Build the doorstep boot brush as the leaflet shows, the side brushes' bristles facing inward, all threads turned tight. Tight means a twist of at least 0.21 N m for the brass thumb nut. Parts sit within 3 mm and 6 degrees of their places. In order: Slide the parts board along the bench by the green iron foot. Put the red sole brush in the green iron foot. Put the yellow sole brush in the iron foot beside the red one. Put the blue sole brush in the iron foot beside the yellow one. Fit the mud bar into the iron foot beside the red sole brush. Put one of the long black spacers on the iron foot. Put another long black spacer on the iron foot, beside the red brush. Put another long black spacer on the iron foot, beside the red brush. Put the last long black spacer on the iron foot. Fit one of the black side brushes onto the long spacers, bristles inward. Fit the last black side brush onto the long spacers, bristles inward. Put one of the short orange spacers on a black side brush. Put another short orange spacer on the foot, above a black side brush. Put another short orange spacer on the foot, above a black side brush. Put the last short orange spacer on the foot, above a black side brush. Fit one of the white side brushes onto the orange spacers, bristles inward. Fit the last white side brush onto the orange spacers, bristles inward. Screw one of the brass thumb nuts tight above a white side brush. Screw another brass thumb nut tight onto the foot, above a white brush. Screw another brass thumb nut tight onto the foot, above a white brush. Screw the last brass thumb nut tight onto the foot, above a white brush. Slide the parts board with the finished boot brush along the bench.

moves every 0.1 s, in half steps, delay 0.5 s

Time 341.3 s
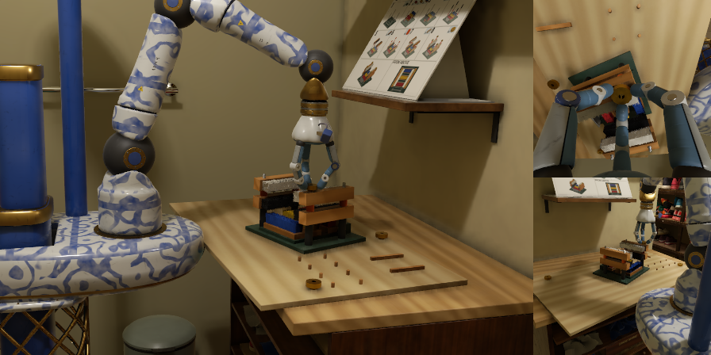C511 R525563586499600500404500528030t500477647i520511646m481511647e450470593

R500502500500616500500t500506497i494497497m505496497
R500502498500622500500t500511495i489494494m511493494
R500502500500622500500t500515494i485492491m516490491
R498500500500624500500t500514494e502502518
R498500500500622502500
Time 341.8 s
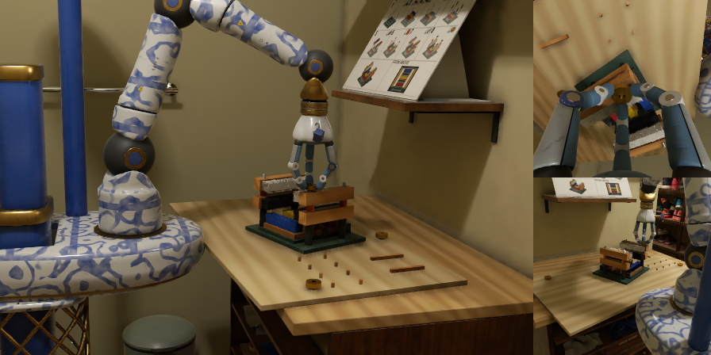C511 R525563586500600500422500562026t500479648i518510647m483511647e450470594

R500500500500622502500i487491493
R498500500500622500500
R498500500500622500500
R498500500500622502500
R498500500500622502500e505506525
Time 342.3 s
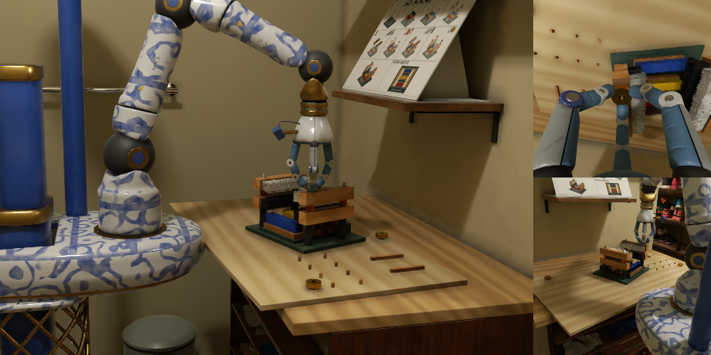C511 R526563586500600500520500598023t500480647i516510646m484510646e450471597

R498500502500622500500
R498500502500622500500
R498502502500622500500e506510531
R500502502500622502500t500512495i487489493m514488492
R500500502500622502500
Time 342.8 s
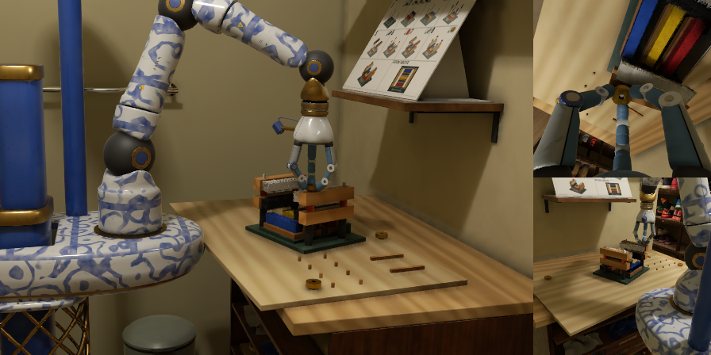C511 R526563586500600500596500527023t500480647i516511646m484511646e451472601

R500502502500622500500e509518543
R500502502498622500500
R500502502498620502500
R500502502500620502500
R500502502500622500500e517534556
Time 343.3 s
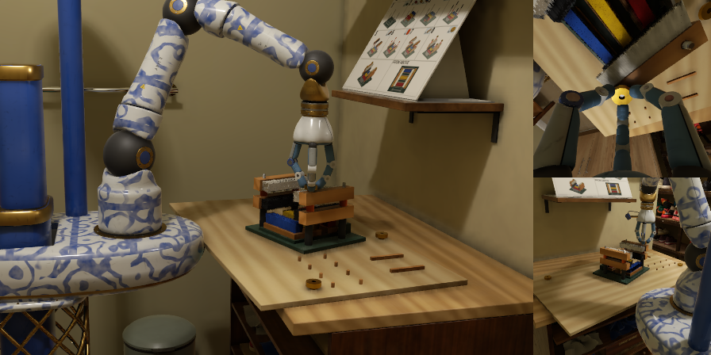C511 R526563586500600500568500426023t500480647i516510646m484510647e453474609

R502502502498622500500
R502502502498622500500
R502502500500622500500
R502502500500622500500
R502502500500622502500
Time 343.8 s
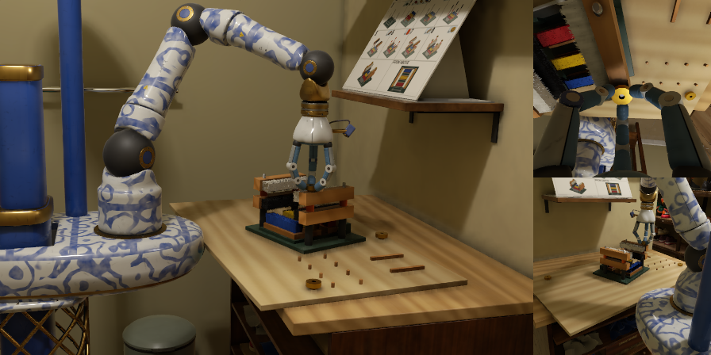C511 R525563586500600500466500406023t500480647i517510646m484510646e456481622

R502502500500622502500e531556544
R502502498500622502500
R502502498500614500500
R502502498500574500500
hold
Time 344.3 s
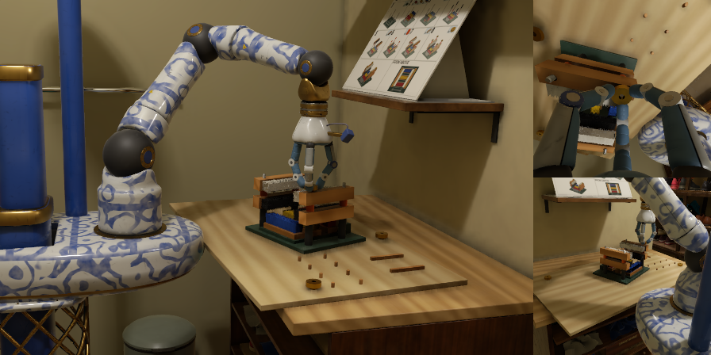C511 R525563586500600500401500487023t500480647i517510646m484510647e461492635

R502502498500506502500
hold
Ri486490492m513488492
R500502498500496500500t500509496i489492494m510491494
R500500498500490500500t500503499i496497498m504497498
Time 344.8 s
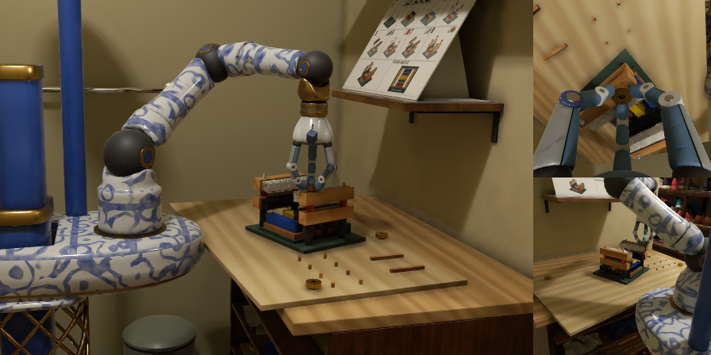C511 R525563586500600500420500560023t500480647i517510647m484510646e466501641

R502500498500478500500t500499500i501500500m500501500
R502502498500442500500t500499500i501500500m499501500
R500502498500402500500t500498500i502500500m499501500e483462476
R500500498502382500500t500497500i502499500m498501500
R500500500502378498500t500496500i504501500m496502500
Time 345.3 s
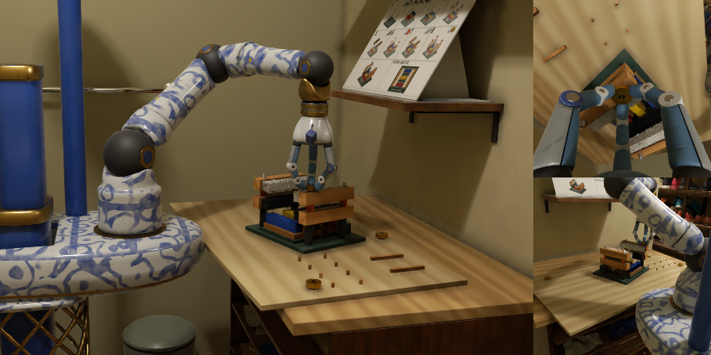C511 R525563586500600500419500558024t500480647i517510647m483510647e466501641

R500500500500378498500i503501500
R500500500500378498500e475458459
R500498500500380500500m499500500
R500498500500378500500
R500498500502378498500
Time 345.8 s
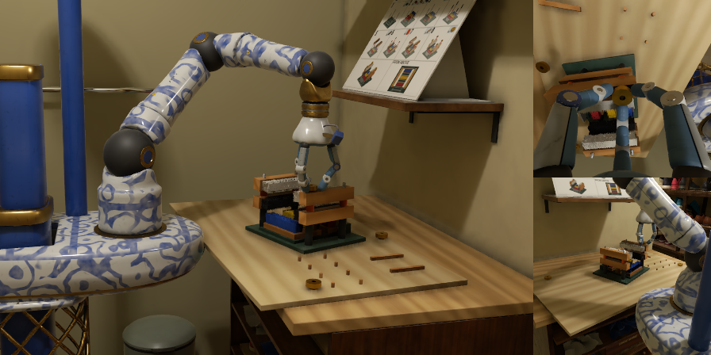C511 R526564586500600500402500481031t500476647i520512647m480512647e462491634

R500500500502380498500
R500500500500380500500e486472452
R500500500500378500500
R500498500500378500500
R500498498502380500500
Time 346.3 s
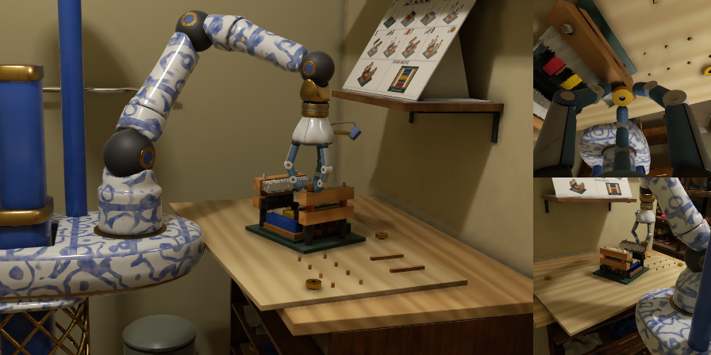C511 R526564586500600500473500404035t500474647i522513647m478513647e456480621

R500500500502380500500e492488465
R500500500502378498500
R500500500500378498500
R500498500500378500500
R500500500500378500500
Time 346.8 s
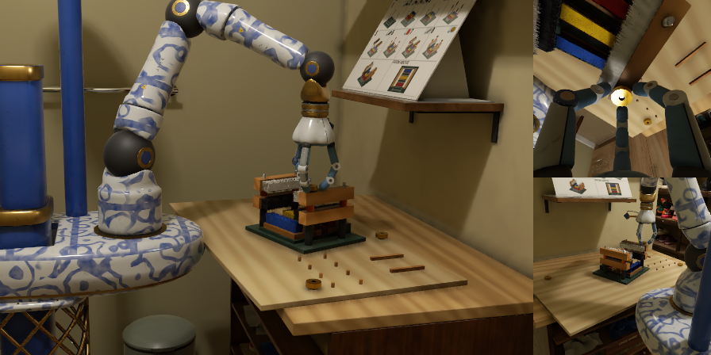C511 R526564586500600500573500431035t500474647i522513647m478513647e453474608

R500500500500380500500
R500498500500380500500e499496488
R500500500500380500500
R500500500500378500500
R500500498500378500500
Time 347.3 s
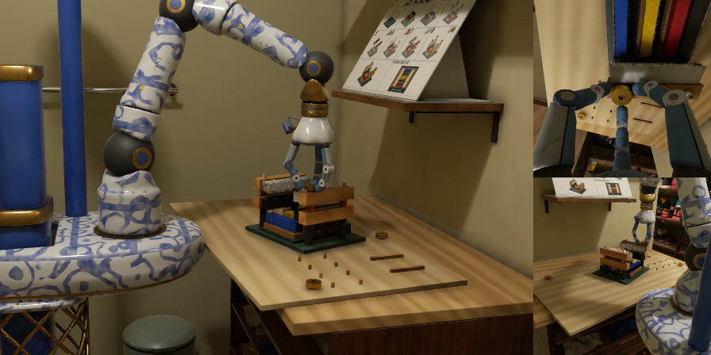C511 R526564586500600500597500523035t500474647i522513647m478513647e451472602

R500498500502378500500
R500500500500378500500
R500500500500380500500
R500500500500380500500t500502499i498499499m502499499
R500500500500378500500i499499500m502499500
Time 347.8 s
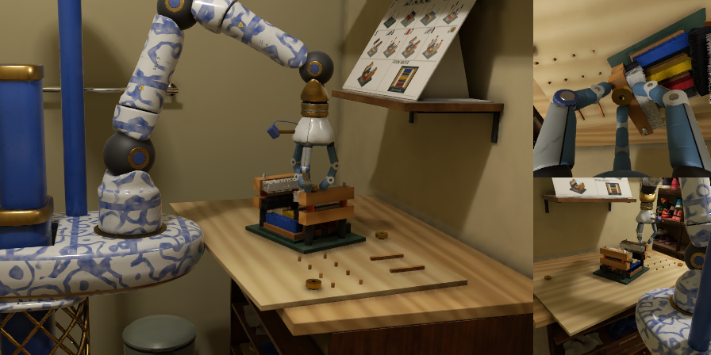C511 R526564586500600500514500599035t500474647i522513647m478513647e451471596

R500500500500386500500t500502500m501499500
R500498500500426500500
hold
R500500500
hold
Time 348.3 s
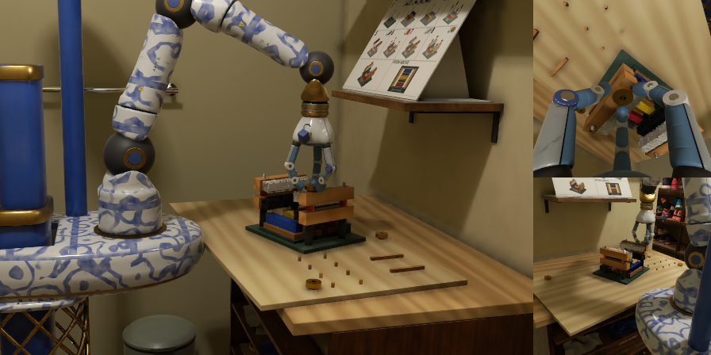C511 R526564586500600500418500558033t500476646i521512647m479512647e451470593

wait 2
R500500500500506500500t500506500i495497500m505497500
R500500500500518500500
R500500500500558500500t500506500i495497500m505497500e501502512
R500500500500598500500t500504498i494497497m505497497
R500500500500618500500t500511495i485493492m514491492
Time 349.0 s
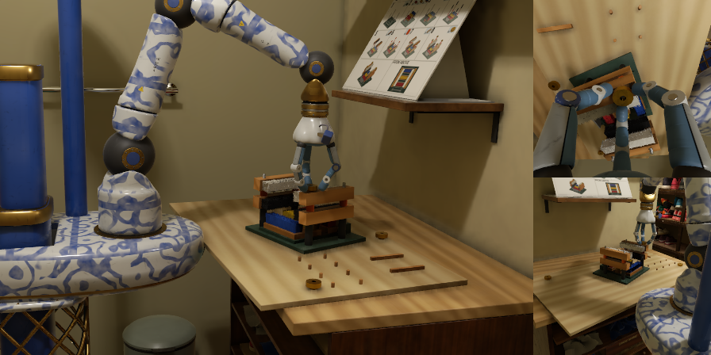C511 R526564586500600500404500529032t500477647i521512647m479512647e450470592

R500500500500624500500t500517490i476489485m522486486
R500500500500624500500t500519490i473488484m524485485
R502498502500624500500
R502498502500624500500e504502519
R502498502500624500500i474489485
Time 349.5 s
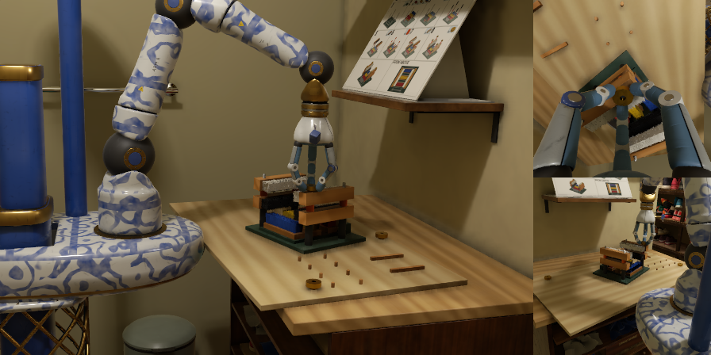C511 R526564586500600500430500571025t500481647i519509647m483511647e451471594

R502498502500624500500m523485485
R502498500500624500500
R504500500500624502500
R504500500500624500500e507508527
R502498500498624500500t500519490i474491485m523485485
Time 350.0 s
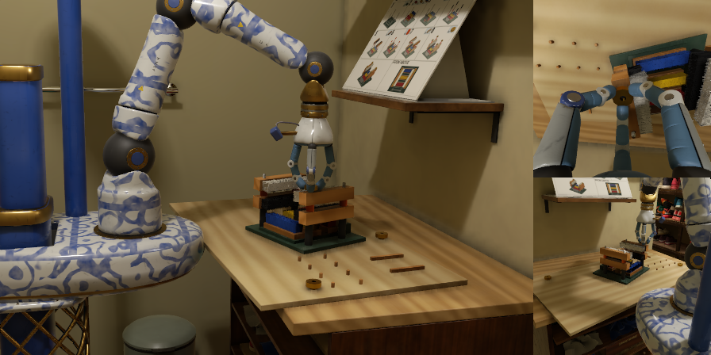C511 R525564586500600500533500594022t500482646i518508646m484510646e451471598

R502500500498624500500
R502500500500624500500
R502500498500624500500e508512537
R502500498500624500500
R502500498498624500500
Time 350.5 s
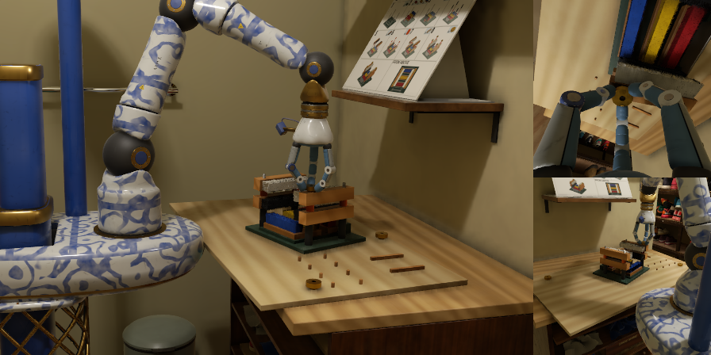C511 R525564586500600500599500512022t500482646i518508646m483510646e451472603

R500500498500624500500e512522550
R500500498500624500500
R500500498500624502500
R498500498498624502500
R498500498498624502500
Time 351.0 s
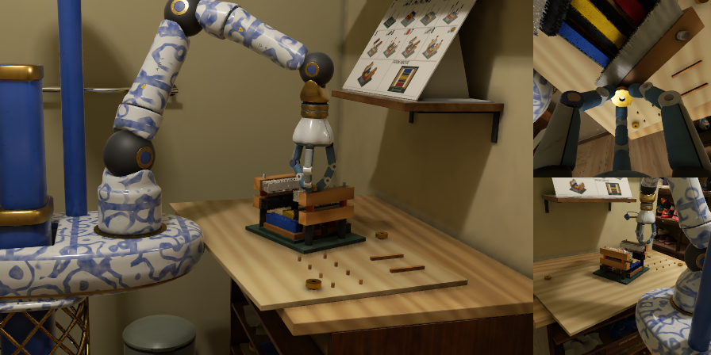C511 R526564586500600500555500416022t500482646i517509646m482509646e453475612

R498500500498624500500i476490486m525487485e522546555
R498500500500624500500
R498500500500624500500
R498500500500624502500
R498500500498620502500
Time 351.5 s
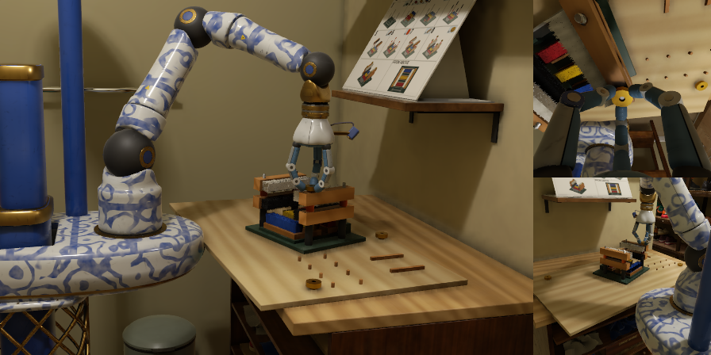C511 R526564586500600500449500414022t500482646i516509646m482509646e458483626

R500500500500604502500
R500500502500582500500
R500500502500546500500e512524516
R500500502500516502500
hold
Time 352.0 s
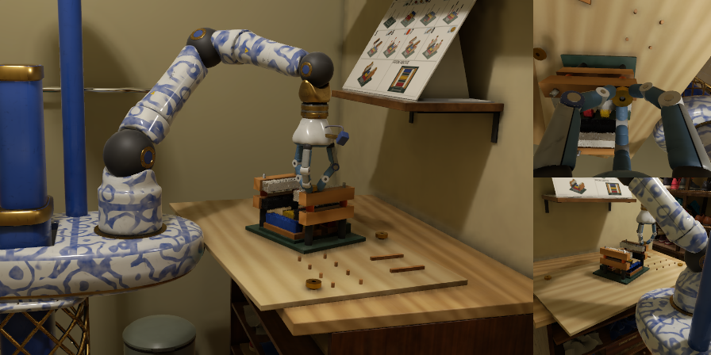C511 R526564586500600500400500508022t500482646i517509646m482510646e464496637

R500500502500500500500
hold
R500500502500498500500t500514493i481492490m519488489
R500500502500490500500t500505498i493498497m507496497
R500498502500478500500t500499500i500501500m499500500
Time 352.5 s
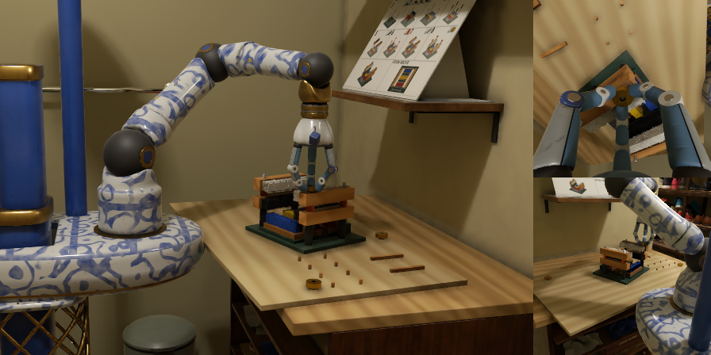C511 R526564586500600500416500554022t500482646i517509646m483510646e467501641

R500498502500440500500t500499500i501500500m499501500
R500500500500400500500t500499500i501500500m499502500
R500500500502380500500t500499500i502500500m499502500
R500500500502376500500t500497500i503501500m497502500
R500498500500376498500t500497499i503501499e475456459
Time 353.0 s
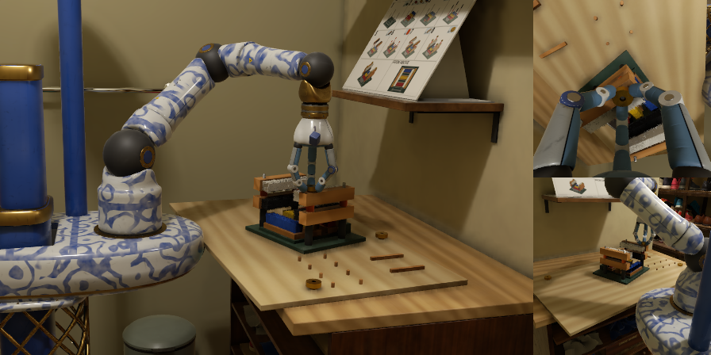C511 R526564586500600500414500551024t500481646i518509646m482510647e466500640

R500498500500378498500
R500498500500378500500t500498500i501501500
R500498498500378500500i500501501
R500500500500378498500
R500500502502378498500e484468450
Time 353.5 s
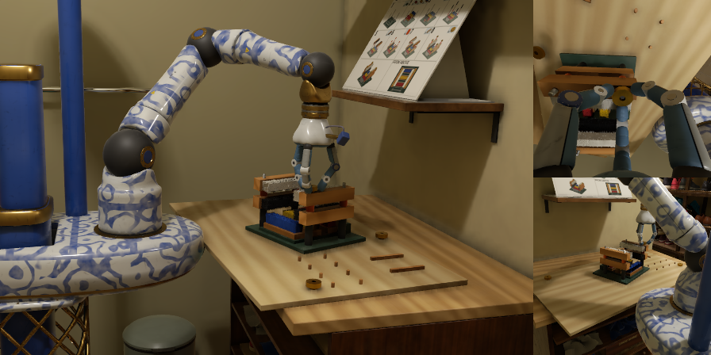C511 R526564586500600500407500463031t500478647i521511647m479512647e460488631

R500498500502378500500i500501500
R502498500500378500500i498500499m501500499
R500498498500378498500t500504499i494497498m506497498
R500498500502388500500t500501500i499499500m501499500
R500498500502428500500t500505499i494497498m506496498
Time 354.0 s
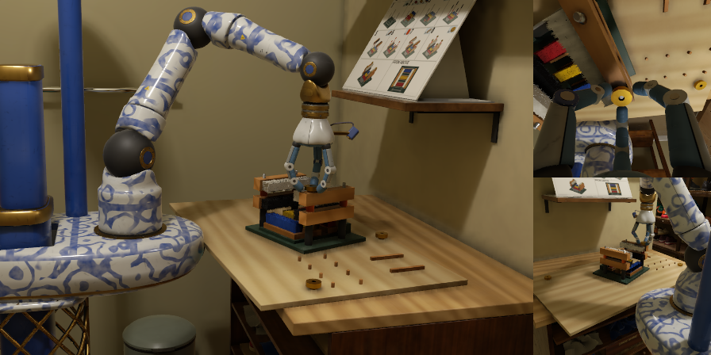C511 R526564586500600500491500400035t500475646i522512647m478513647e455478618

R500500500500472500500t500499501i502501501m499501501
Ri502501501
R500500500m497502501
Rt500503500i498499500m501499500
R500500500500504500500t500505500i496498500m504498500
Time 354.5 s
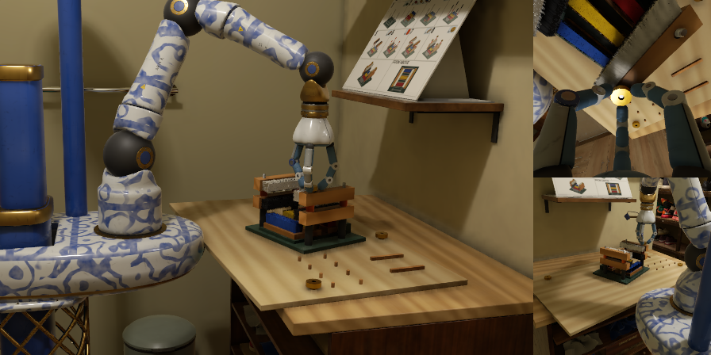C511 R526564586500600500581500442029t500477646i519511646m481511646e452473607

R500500500500514500500t500506500i495498500
R500500500500544500500t500500499i499500500m504498500e504506521
R500500500500574500500t500505497i494497497m505496497
R500500500500588500500t500513494i485491492m513491493
R500500500500590500500t500519491i479488487m519485487
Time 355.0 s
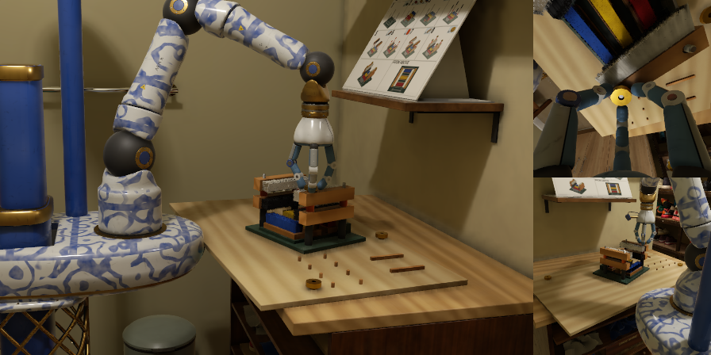C511 R526564586500600500584500445027t500478647i519511647m481511646e452473607

R500500500500590500500t500515494i484491492m514487491
R500500502500588502500e511522542
R502500502500578502500i485491492
R502500500498560500500m512485491
R502500500498534500500t500516492i482490489m514483489
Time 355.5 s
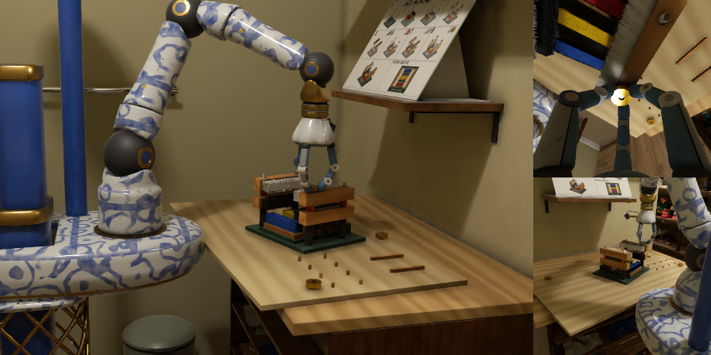C511 R526564586500600500537500407023t500480646i516509646m485512646e454476613

Rt500518491i480489488m516481488
R502500500500502500500t500520490i477488486m518480486
Ri478488486
R502500500500504500500m518479485
R502500500500530500500
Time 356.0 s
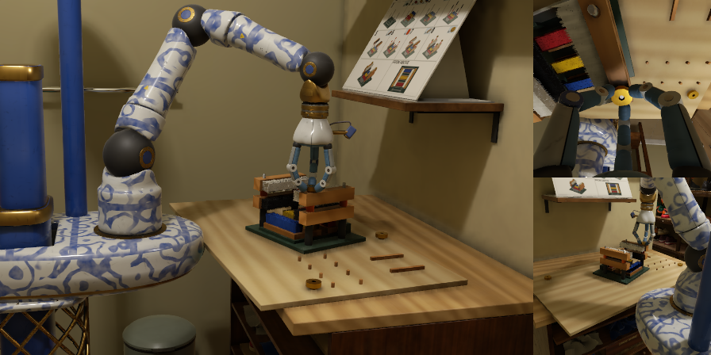C511 R526564586500600500479500402023t500480647i516509646m485513646e456480621

R500500500500560500500
R500500500500576500500
R500500500498574500500i478488487m517478486
R502500500498548500500
R502500500
Ri477490486m515476485
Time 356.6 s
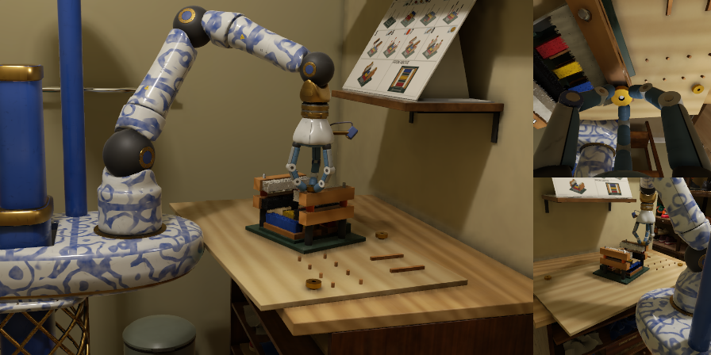C511 R526564586500600500464500407022t500481646i516509646m485512646e457481623

hold
Rt500515493i482493491m514483490
R502498500t500505498i494497498m504494498
Rt500499500i501500500m499500500
R502498498t500499500i501500500m499500500
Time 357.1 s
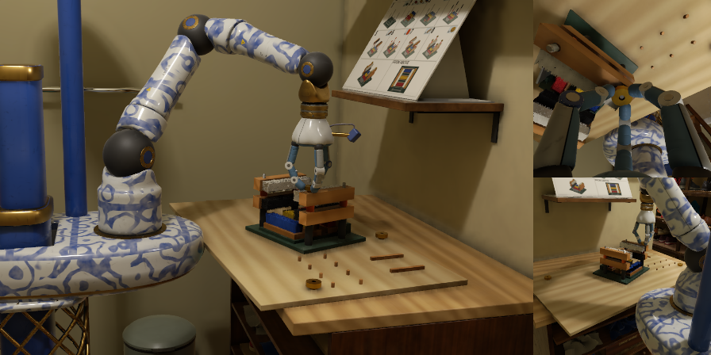C511 R525564586500600500430500429022t500480646i517508646m486513646e458484627

R502496498t500498500i501501500m498500500
R500478498t500498500i501501500m498499500
R500460498t500495500i504503500m495500500e494494497
R499454488500488502500t500495500i505504500m493500500e495490487
R499464474500470502500t500499500i502502500m496498500e497482471
R496494449502442500500t500499500i501502500m497499500e502476452
R494524429502418500500m499499500
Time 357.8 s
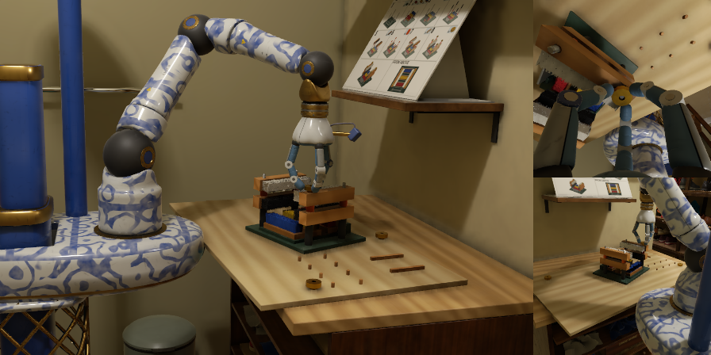C511 R526563586500600499429500429028t500478647i519509647m484516647e458484627

R494544415500402500500
R495550407500396498500
R493552405500392498500
R493550405500390498500
R495550405500390498500e538508436
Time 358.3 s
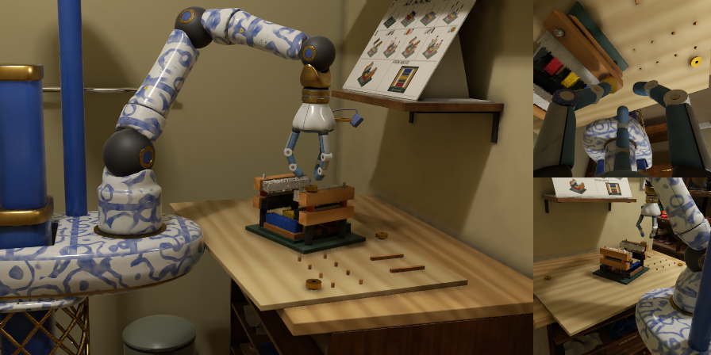C511 R525558576500600500461500408037t500473647i523513647m478514646e458479618

R496550403500390498500e542514437
R493552405500390498500e540516434
R493552407498392498500
R496554417498406498500
R496558435498424500500
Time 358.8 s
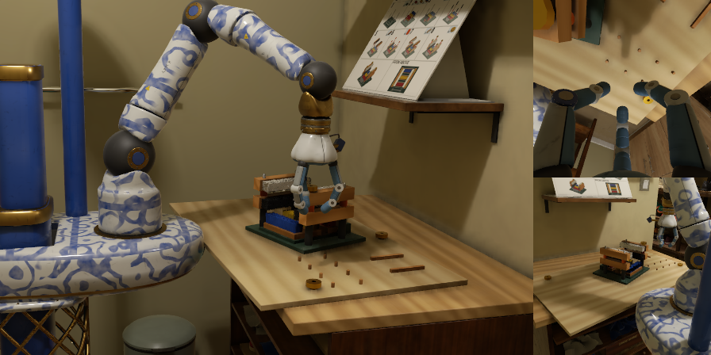C511 R524571551500600500553500415037t500473647i523513647m478514646e466478599

R497556461500454500500
R498548486
R500530498
R500510500498500498500
hold
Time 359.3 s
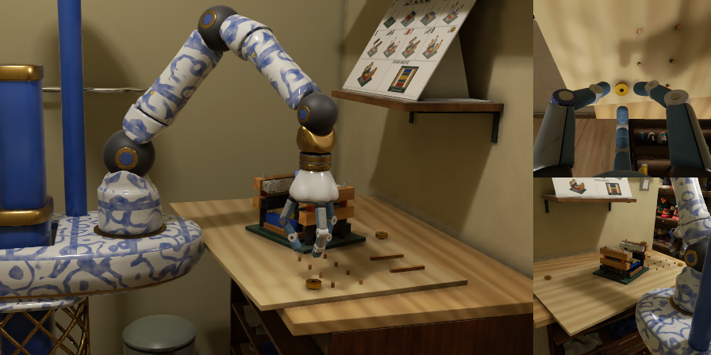C511 R523586529500600500599500486037t500473647i523513647m478514646e476483582

hold
R506516499t500502500i499499500m501499500
R510530497t500503500i498498500m502498500
R510524497t500506500i496497500m504497500
R504508498t500506500i495498500
